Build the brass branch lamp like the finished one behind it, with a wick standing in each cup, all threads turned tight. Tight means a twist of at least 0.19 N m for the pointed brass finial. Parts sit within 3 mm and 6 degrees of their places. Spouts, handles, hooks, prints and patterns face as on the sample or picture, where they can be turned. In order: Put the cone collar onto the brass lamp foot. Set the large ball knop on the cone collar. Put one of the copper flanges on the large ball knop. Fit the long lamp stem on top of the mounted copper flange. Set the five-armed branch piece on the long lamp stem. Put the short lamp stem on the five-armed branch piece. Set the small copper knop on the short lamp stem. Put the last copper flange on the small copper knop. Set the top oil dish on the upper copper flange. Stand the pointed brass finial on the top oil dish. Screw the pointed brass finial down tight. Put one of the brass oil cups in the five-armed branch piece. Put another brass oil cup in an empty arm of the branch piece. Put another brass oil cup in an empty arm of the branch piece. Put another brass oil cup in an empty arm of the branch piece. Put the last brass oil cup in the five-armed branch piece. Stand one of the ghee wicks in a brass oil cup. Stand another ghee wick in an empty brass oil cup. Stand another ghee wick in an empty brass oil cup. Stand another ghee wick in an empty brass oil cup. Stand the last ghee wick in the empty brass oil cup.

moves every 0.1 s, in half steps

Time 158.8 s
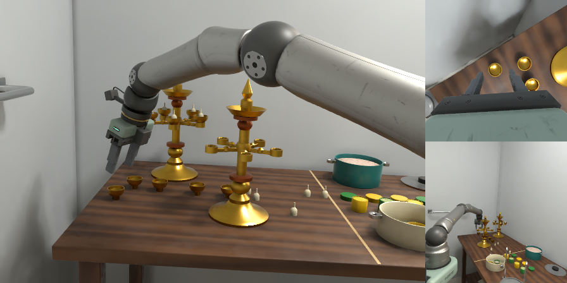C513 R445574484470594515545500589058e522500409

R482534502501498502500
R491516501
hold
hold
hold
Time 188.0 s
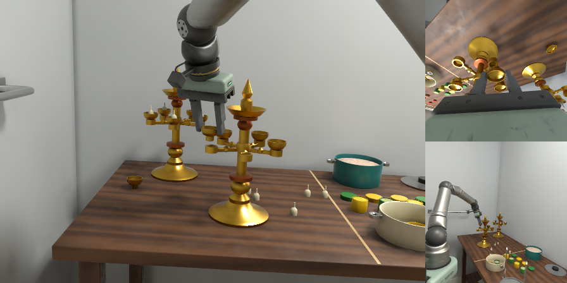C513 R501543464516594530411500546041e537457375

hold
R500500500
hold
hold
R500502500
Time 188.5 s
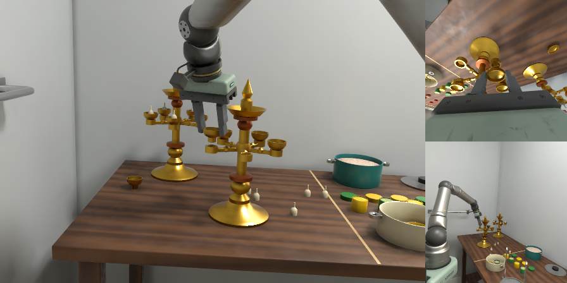C513 R501543464516594530411500546041e538456374

R499504498
R499508498
R500510500
R500512500
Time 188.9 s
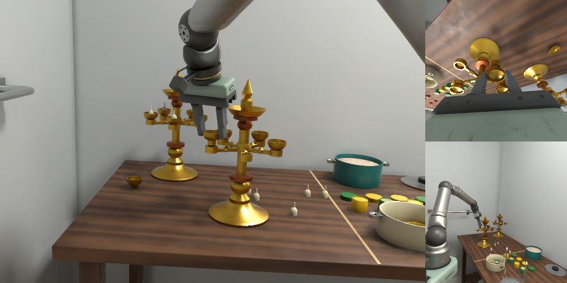C513 R501545463516594530411500546041e537457374

R500514500
R500512500
R500510500
hold
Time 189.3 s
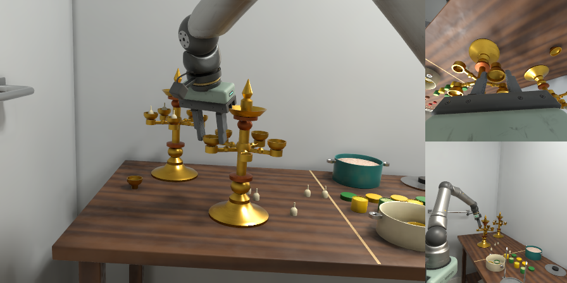C513 R501548463516594530411500546041e536458375

R500504500500500500513
hold
hold
hold
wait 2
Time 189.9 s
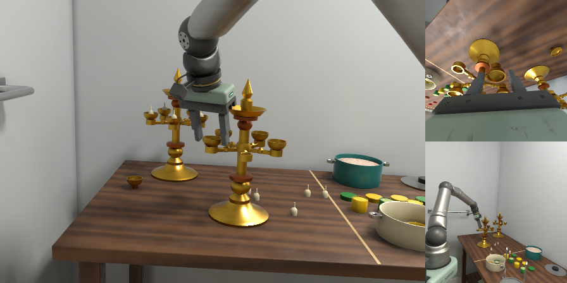C513 R501548463516594530411500546054e536458375

R492484498
R480468494502496499500
R453460497506486498500
R428464505508478497500
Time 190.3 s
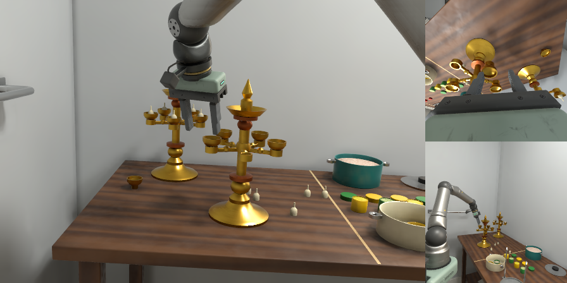C513 R494541463514593534408500540054e536457373

R413484520508472497500
R410504533508468497504
R417520552508464497500
R427534565508464497500
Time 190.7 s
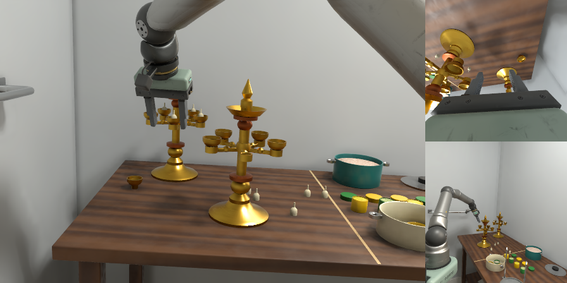C513 R475543472507591542401501516058e529466379

R440546573507464500500
R447554576506464501500
R453558579506466501500
R456562580506468501500
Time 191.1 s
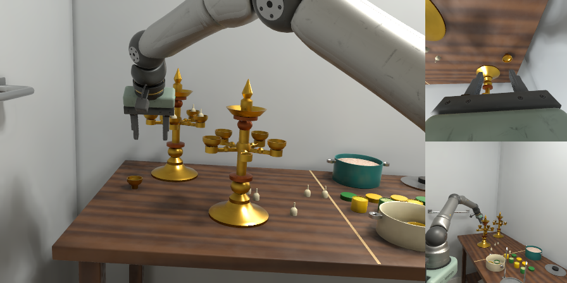C513 R463555488496589546401501490058e524479393

R457566574507468503500
R459570571505470504500
R460572561504474502500
R466570550504478502500
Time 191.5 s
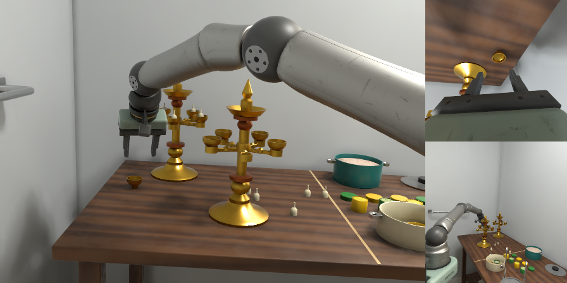C513 R454570502485587546405500469058e523498408

R474556530504486502500
R485538517503494501500
R493518507
hold
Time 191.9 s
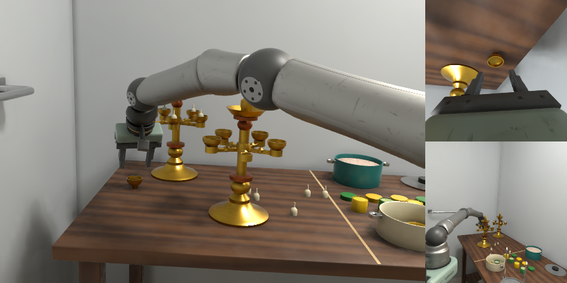C513 R451577506483587547406501465058e522510413

hold
hold
hold
R500506500
R498514501
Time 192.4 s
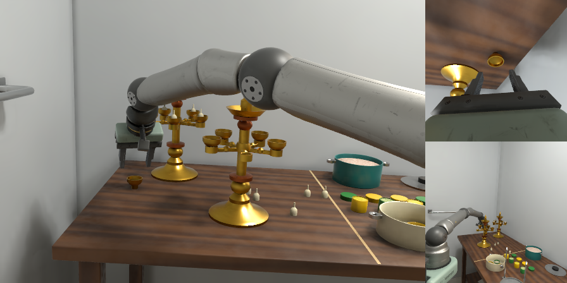C513 R451577506483587547406500465058e522510413

R498522501
R500528500
R500532500
R498530501
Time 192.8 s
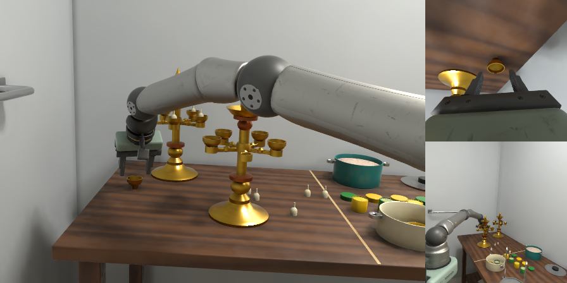C513 R451583506483587547406500465058e522513414

R498524501
R500518500
hold
R500504500
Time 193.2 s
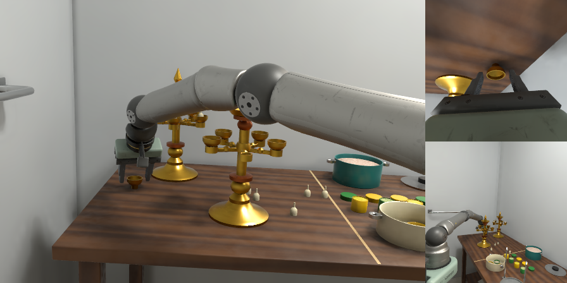C513 R451587506483587547406500465058e522516414

R500502500500500500460
R500502500500500500460
R500500500500500500460
hold
hold
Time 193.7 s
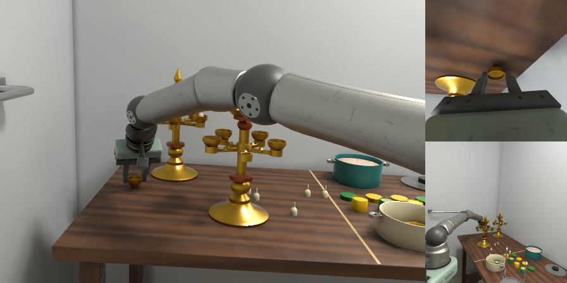C513 R451587506483587547406500465040e522516414

hold
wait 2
R505482497
R510462489
R519440474
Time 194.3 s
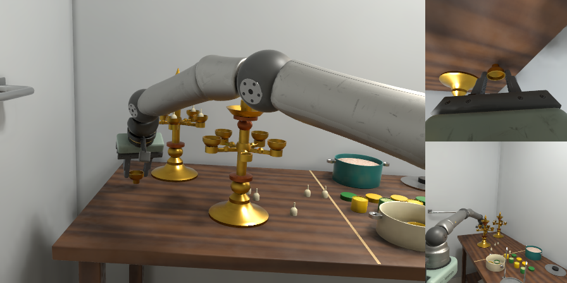C513 R453582504483587547406500465040e522510413

R532430456
R544424442
R551430435
R553436431
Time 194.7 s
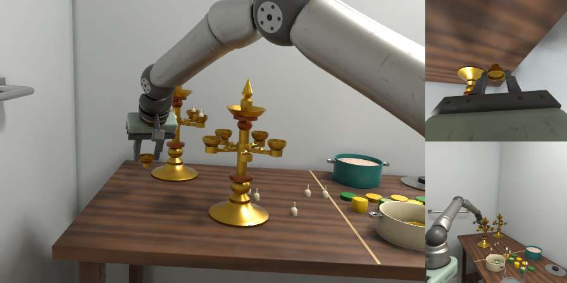C513 R462566491482586547406500465040e525484401

R551438427
R549440424
R549442424
R548442422
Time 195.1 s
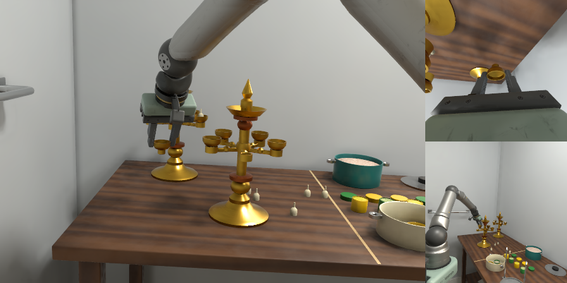C513 R473553474482586547406500465040e534464386

R548442422
R551444423
R557448426
R568456431
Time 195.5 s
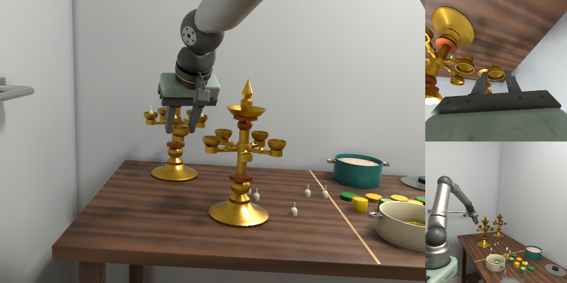C513 R485541457482586547406500465040e547449372

R577466439
R590482459499500498500
R600500482499498498500
R597514500
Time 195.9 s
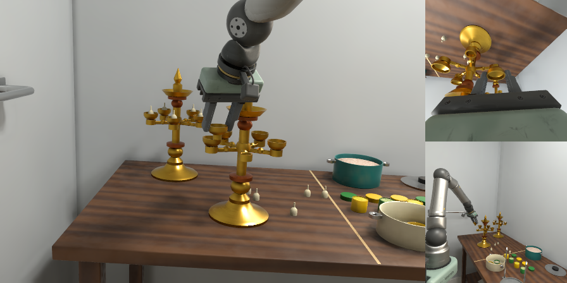C513 R506539450482587547407500464040e565440365

R587522507500500500500
R564522507
R540516503
R520508502
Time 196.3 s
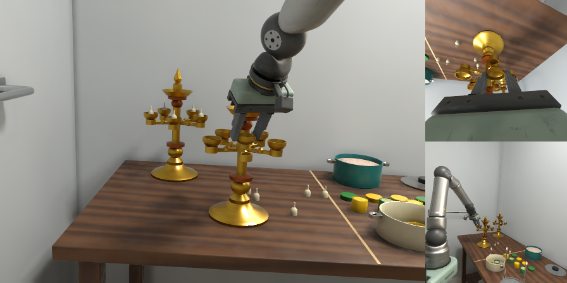C513 R518543451482587547407500464040e572438365

hold
hold
hold
hold
R500504500
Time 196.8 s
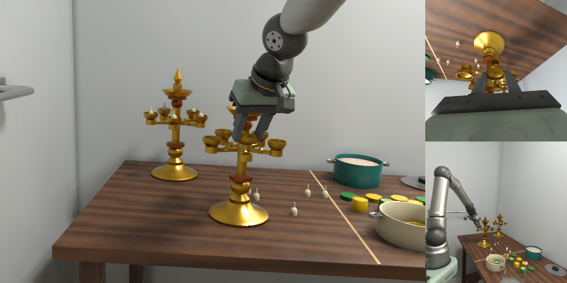C513 R518543451482587547407500464040e572438365

R501506502
R501508502
R500508500
R500512500
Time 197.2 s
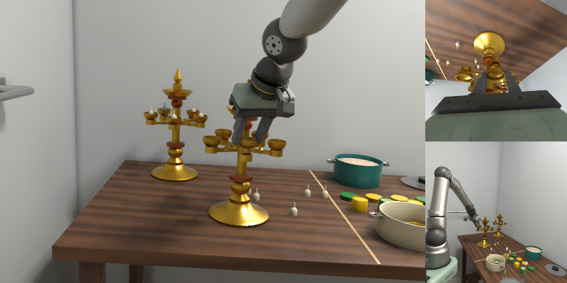C513 R519545451482587547407500464040e571438366

R500514500
R500512500
R500510500
R500506500
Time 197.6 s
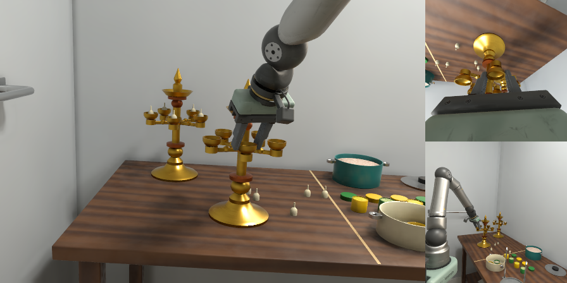C513 R519547451482587547407500464040e569439367

R500504500500500500514
hold
hold
hold
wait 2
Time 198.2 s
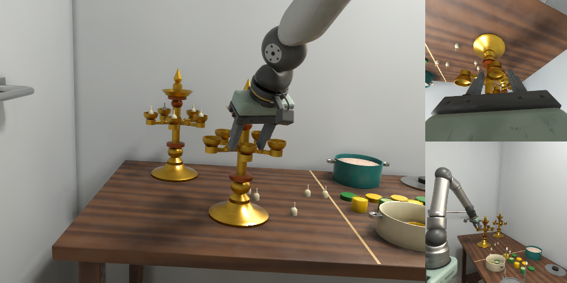C513 R519548451482587547407500464054e569439367

R504484495500498500500
R512466493497494499500
R532456494494486499500
R549456500493478497500
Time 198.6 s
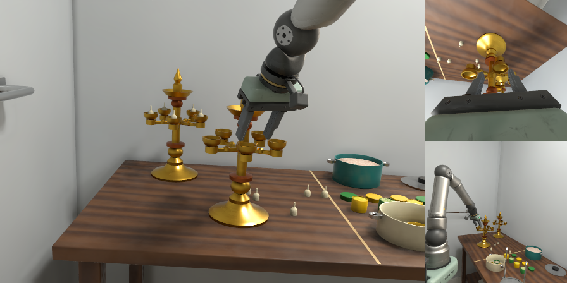C513 R523540450479588543410500457054e577437366

R564468507492472495500
R571486514491468494497
R573504522491464494500
R574516527491464494497
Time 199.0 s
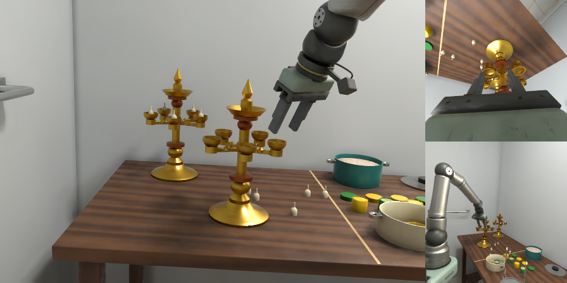C513 R539538454474591531423500436048e587436366

R570534532493464493500
R564548538495464492497e458514553
R550560542494464490500e445522570
R536572541493466488497e442532584
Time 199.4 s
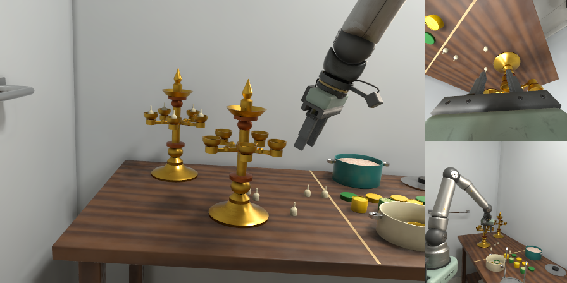C513 R552550462473594519443500418042e578439377

R521584541491468486500
R506590539493468485497
R495590536493472485500
R491580531494478487497
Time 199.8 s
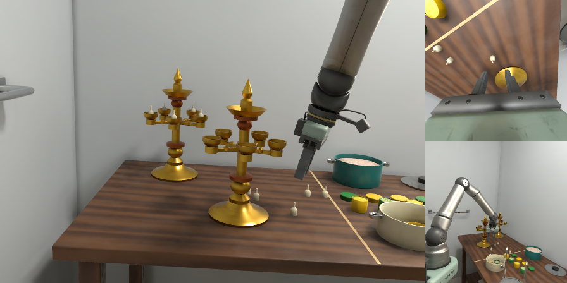C513 R553569471480598507463499407036e566450397

R492560521496486490500
R496538512500492496497
R499518506501496497500
R501504502502500499497
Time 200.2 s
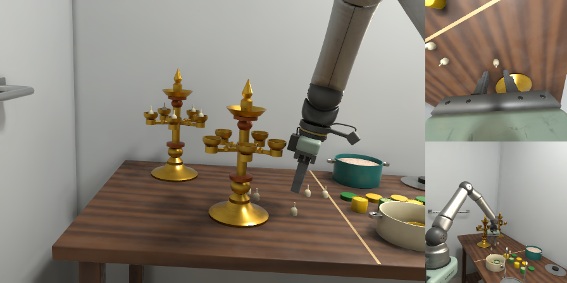C513 R552577473484599505468500405030e562456405

hold
R500498500500500500497
hold
R500500500500500500497
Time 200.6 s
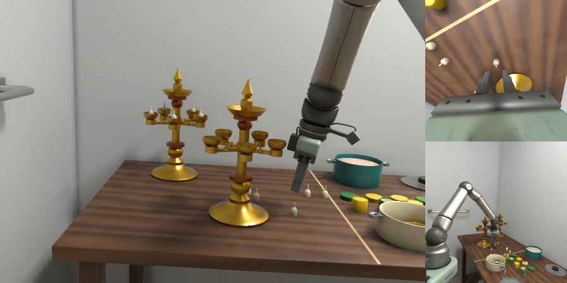C513 R552576473484599505468500405027e562456405

R500500500
R500500500500500500497
R500502500
R499506498
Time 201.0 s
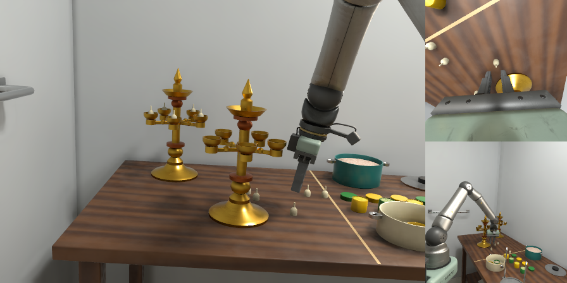C513 R552577473484598505468500405021e562456405

R497512499
R498522501
R498528501
R499530498
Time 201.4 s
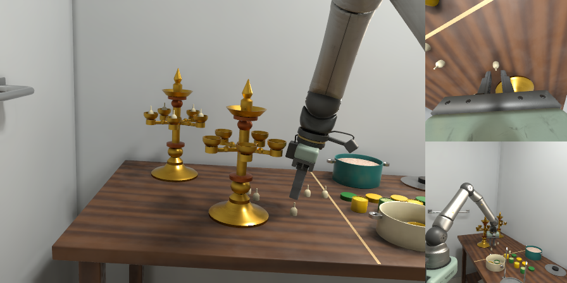C513 R552582473484599505468500405021e561458407

R499530498e490516514
R500524500
R500518500
R502510499
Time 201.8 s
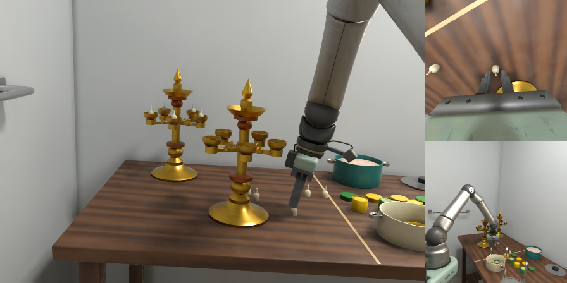C513 R552587473484598505468500405021e560461410

R500504500
hold
R500500500500500500497
hold
R500500500500500500497
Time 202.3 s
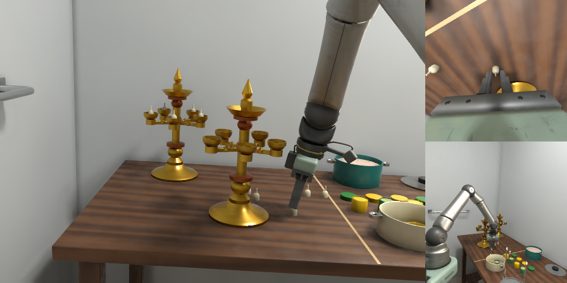C513 R552587473484598505468500405018e560461410

R500500500500500500497
hold
R500500500500500500497
hold
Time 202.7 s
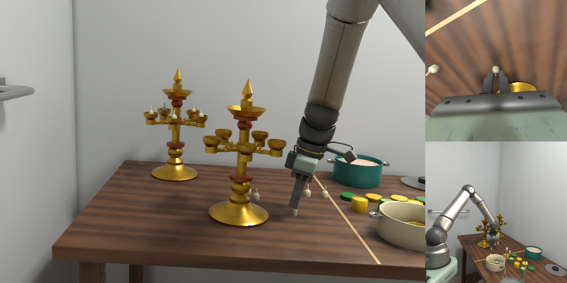C513 R552587473484598505468500405012e560461410

R500500500500500500497
hold
R500500500500500500497
hold
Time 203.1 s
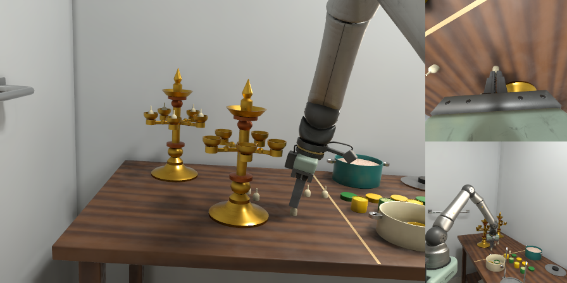C513 R552587473484598505468500405003e560461410

hold
hold
hold
R500482500
R503460501
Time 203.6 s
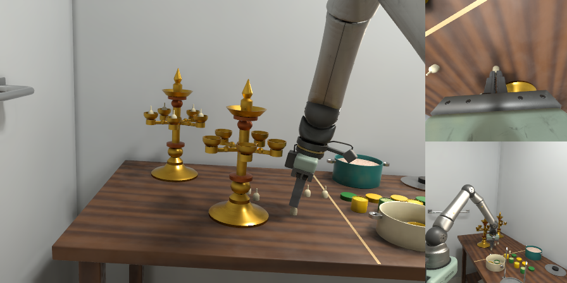C513 R552585473484598505468500405003e560460409

R510434501501498502500
R514414500501496502500
R513400499
R508396497500496500500
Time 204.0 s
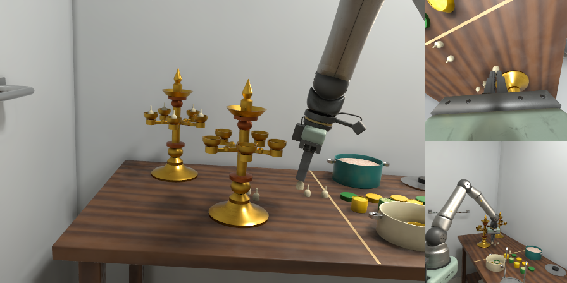C513 R554570473483598506470500405003e565452400

R498394497
R485396495e513472449
R468404487499498498500
R456416478
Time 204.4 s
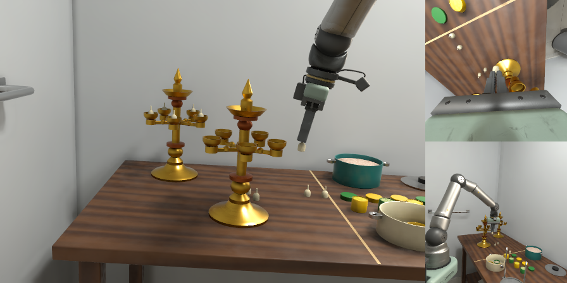C513 R552547472483598506471501404003e569445388

R443442470
R435470465
R446492470497498499500
R466504479
